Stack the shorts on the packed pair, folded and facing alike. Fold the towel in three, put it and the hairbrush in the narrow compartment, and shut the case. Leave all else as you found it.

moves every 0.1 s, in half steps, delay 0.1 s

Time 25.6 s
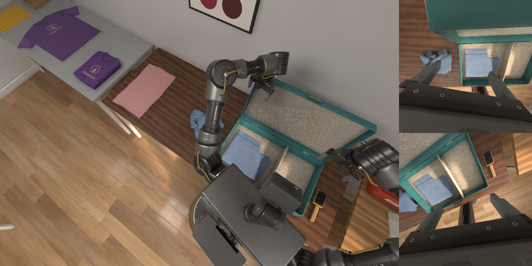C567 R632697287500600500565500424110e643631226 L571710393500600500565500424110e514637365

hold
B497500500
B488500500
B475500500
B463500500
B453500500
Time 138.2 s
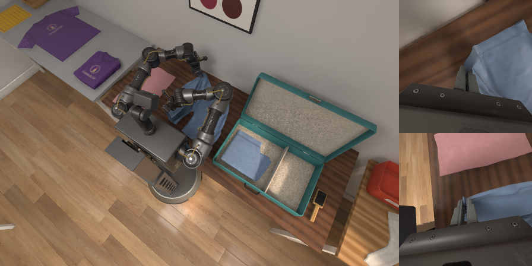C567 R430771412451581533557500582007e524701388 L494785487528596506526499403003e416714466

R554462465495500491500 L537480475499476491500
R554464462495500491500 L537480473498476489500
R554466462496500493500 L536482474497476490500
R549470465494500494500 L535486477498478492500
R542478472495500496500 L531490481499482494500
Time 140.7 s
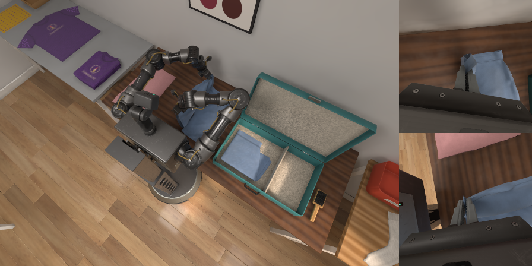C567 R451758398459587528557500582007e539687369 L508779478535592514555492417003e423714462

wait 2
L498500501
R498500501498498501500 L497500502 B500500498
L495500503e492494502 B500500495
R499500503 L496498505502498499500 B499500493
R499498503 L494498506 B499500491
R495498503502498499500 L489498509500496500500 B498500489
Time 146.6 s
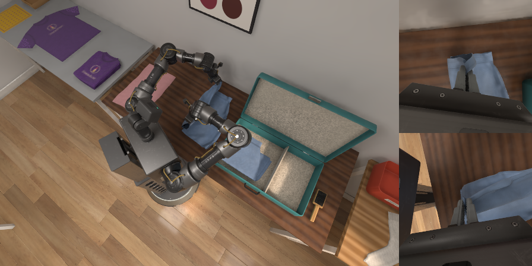C567 R472764383467592523557500582007e537693321 L524782466527595517557498418003e446707465

R543526467496500493500 L529516478500498504500
R544530469496500493500 L528518481
R542534470496500493500 L526524482499498503500
R540540469495500491500 L525528483
R538544470493500492500 L523530484498498501500
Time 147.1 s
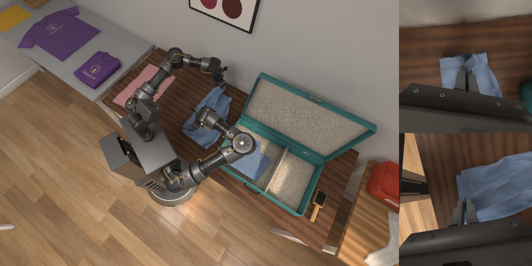C567 R483771375472594520557500582007e543696314 L531786461524596517558500419003e456710459

R536546471493500492500 L521530485498496501500
R536550474496500493500 L521532485
R534550475496500493500e513520490 L522530487499498503500
R534550475496500493500 L521530488498498504500
R531550474495500491500 L519530486498496504500
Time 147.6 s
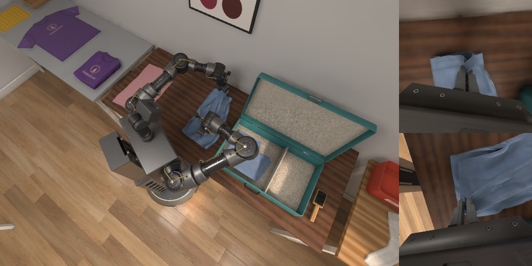C567 R494784368478596515557500582007e547702311 L538795457521596516560500420003e465717452

R529552475496502493500 L518532487498496504500
R527552479496500493500 L518530487498496504500
R524550481496500493500 L517528490497494502500
R520546483496500493500 L515528491497494502500
R515538486 L510522494
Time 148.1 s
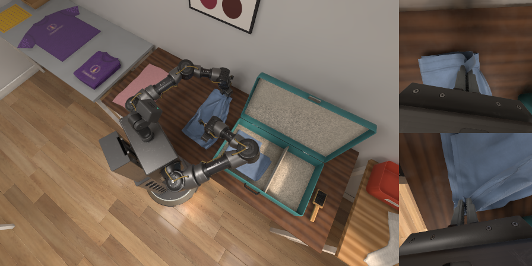C567 R500796363483598512557500582007e549709310 L542802454518597514563500422003e470722447

R511530491498500497500 L506516494499498503500
R506516494 L504508495
hold
hold
hold
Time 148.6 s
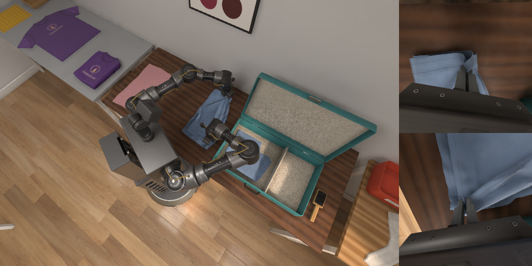C567 R503803361486598510557500582007e551713311 L544806453516598513564500424003e473725443

hold
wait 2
R501508495 L502506496
R505518490 L506514491498500501500
R508524486498502501500 L510518489497500502500
R510522485 L510518489
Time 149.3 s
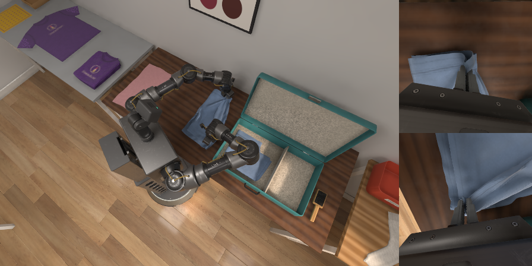C567 R503804360486599510557500582007e551715310 L544807452516598513564500424003e474726442

R508522486e507510489 L507518489499498503500
R503520486 L505516490499498503500
R504514491 L505510492498500501500
hold
hold
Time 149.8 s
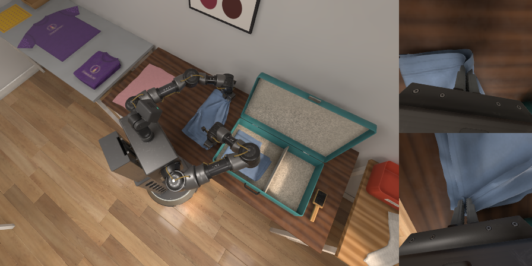C567 R505810356486598510557500582007e553718308 L546811450513598511565500424003e477729437

hold
R499498498500500500513 L502502499500500500508
R501496497500500500533 L503500498500500500520
R503496498 L504500495
R503496498500500500540 L505496497500500500512
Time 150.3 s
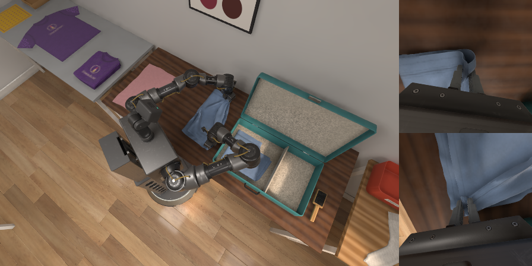C567 R505809356486598510557500582019e553718307 L547812450514598511565500424023e478730437

R502496499
R502496499 L503498498
hold
hold
hold
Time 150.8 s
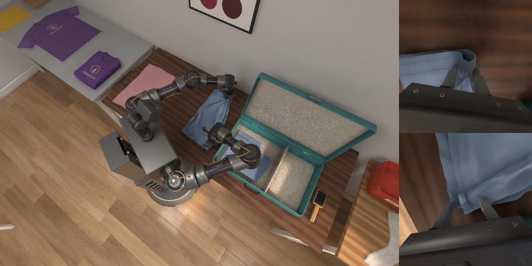C567 R506809356486598510557500582059e553718306 L548811449514598511565500424035e479730435

R497484499 L500482500
R497464499 L500462500500500500504
R497440502 L497436499
R494426501 L495424499500500500509e495448499
R495426503499506498500 L490422499499506503500e488444503
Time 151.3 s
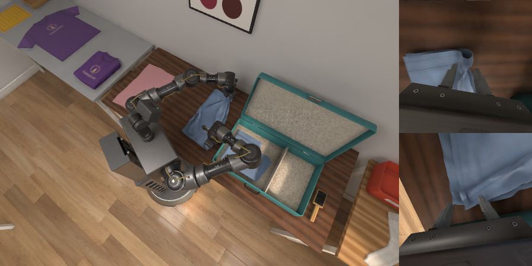C567 R505798356486598510557500582059e551709305 L547800449514598511565500424044e478723435

R496432505498512497500 L484428500499514503505e487442506
R498438508495514496500 L471432499498520504500e472438524
R497442511495516496500 L456438496497522507504e460434534
R498446513495516496500 L439440492497524507500e447426544
R499448514497518495500 L426444489497524507505e437430550
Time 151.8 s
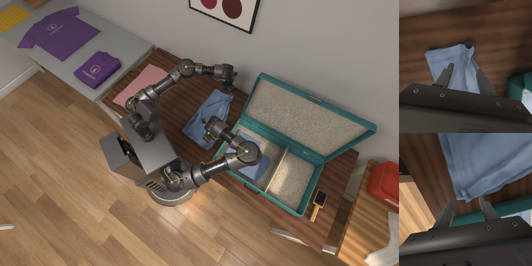C567 R504783358490599508567501574059e546696305 L539784448511599508551501414053e470707441

R500454516497518495500 L415448486496522505500e427432554
R500462516497516495500 L409458485496522505500e424436548
R500472516498512497500 L418468489497518507500
R500482512499510498500 L438480491498514504500
L468492494
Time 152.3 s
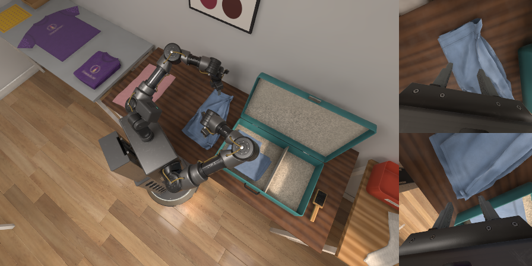C567 R504774362494600507575499566059e542689306 L520774445509600504537501407058e455694451

L491498496498502501503
L500500500499500503500
hold
hold
L499500498
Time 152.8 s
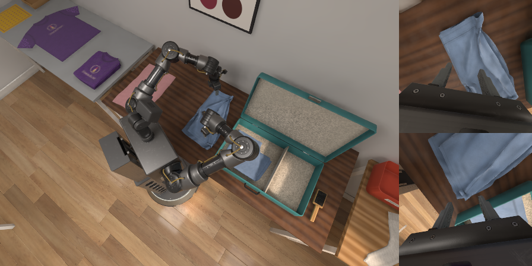C567 R505774362495600507576499565059e541688307 L518774445508600503535500406061e452693453

hold
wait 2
R496500509497498499503 L502500499499506498500
R493502519496496498508 L502502499500512496506
R487506529496494498500 L502506499500520493500
R484512535498494497506 L501510497500524493512
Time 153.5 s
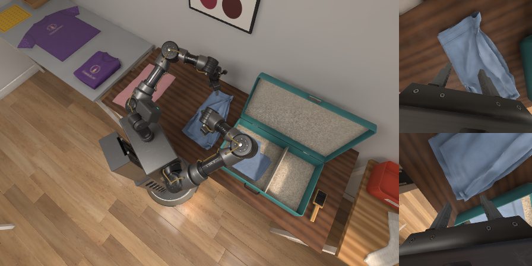C567 R503774365495600505575500567067e539688312 L518774444511599503528500404067e451693455

R483516538497492495500 L504516495499528491500
R485520537497492495506 L506520494499530491505
R486524534495490496500 L506524494499532491500
R486528534495490496505 L506528494499532491506
R488532531495490496500e475510551 L505532492499532491500
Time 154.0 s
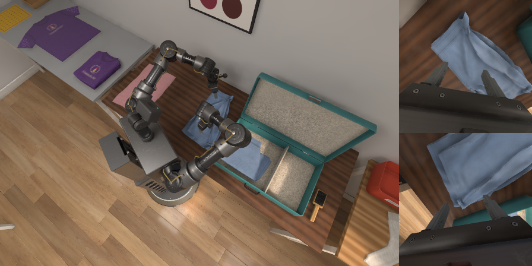C567 R500779373498600502570500572084e535690323 L519779443518598499504498400084e448696458

R491536527497492495506 L505534492498532489506
R492538521497492495500 L506536494498532489500
R493540519497490495506 L506538494499532491506e493524516
R495542515495490496500 L508542493499532491500e497526514
R496542509495492496504 L506542491498532489503e497526514
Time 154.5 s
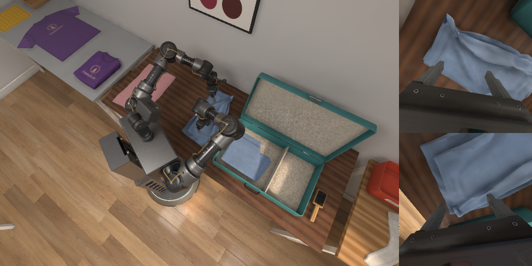C567 R497790380503600497563500578096e529696336 L521789441525597491473498404097e446703464

R499544505496492493500 L506546491498530489500
R499550503496492493500 L506550494498528489500
R503564501496494493500 L506564494497526490500
R504574500496496493500 L506574494498524492500
R505568497496496493500 L509568492496522493500
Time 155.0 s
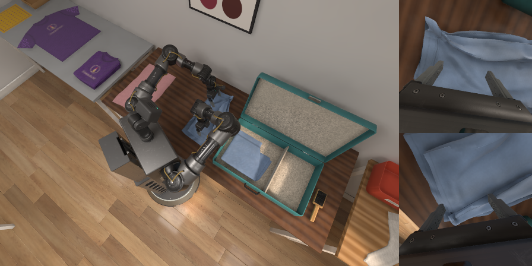C567 R498804381509599493559500581100e526705345 L522804440529594483450500413100e446714467

R509550492496496493500 L514550489496518493500
R525526480 L527526479497510495500
R543510467e527498472 L542510465e541508471
R556500461 L557498459
R560498456 L562496455
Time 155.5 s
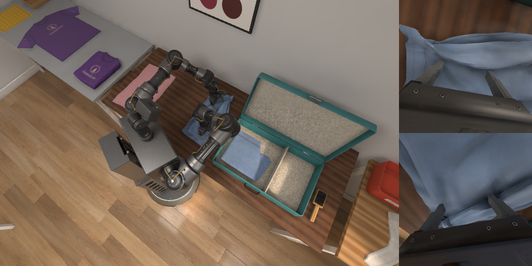C567 R504811377512599492557500582100e528709345 L529811435531593478443499418100e451719465

R556492461 L558492458
R551488464 L556490461
R551492464 L558492460
R552500462 L560498456
R549506465 L553506461
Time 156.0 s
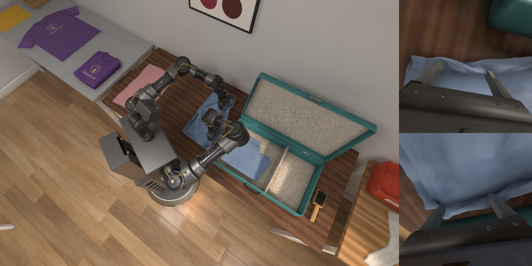C567 R519810366512599492557500582100e540707329 L546809423531593478443499418100e467721451

R539504472 L544504469
R523478484e506476475 L527478479e519484470
R509448495 L512448488
R502434499500500500500 L497434495503498501500
R499438498501500502500 L491438496502494503500
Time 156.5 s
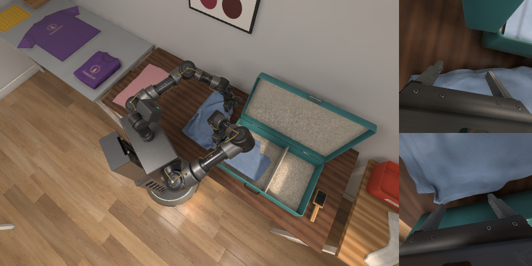C567 R525804362512599492557500582100e542703323 L552804418531593478443499418100e472719444

R502446499502502503500 L490446499503492505500
R504452500502504503500 L486452504502490508500
R504454500502504503500 L476454507503488510500
R503454501503502505500 L467454511505486509500
R501454502503502505500 L460456515504488507500
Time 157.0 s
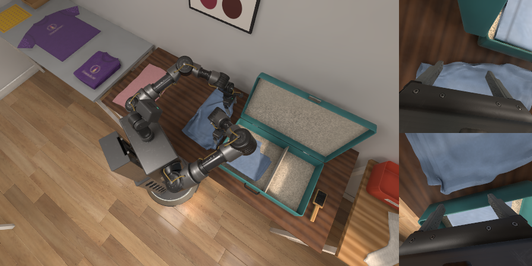C567 R526790362508599494559500581100e541693315 L547789419527595485452499412100e469707444

R504458502502504503500 L457460517502488508500
R504462502502504503500e492474479 L450462521503488510500e468458517
R505464504503504505500 L443462525503488510500e464458517
R504466502 L435466528503488510500e457462526
R505468504502502503500 L431468528502488508500
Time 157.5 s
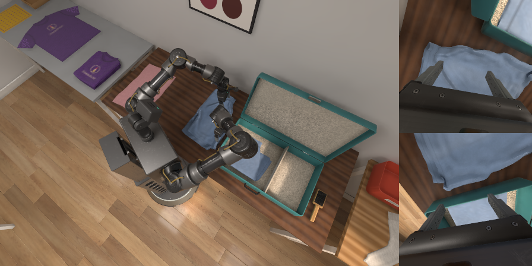C567 R527780362504600496561500579100e540687310 L534780425521597490462499408100e460698449

R505472504502504503500 L425474534503488510500
R505476504505504504500 L421478539503488510500
R505480504505502504500 L420482537503488510500
R505486504502502503500 L422486533504490507500
R503492505502502503500 L433492529503492505500e452484525
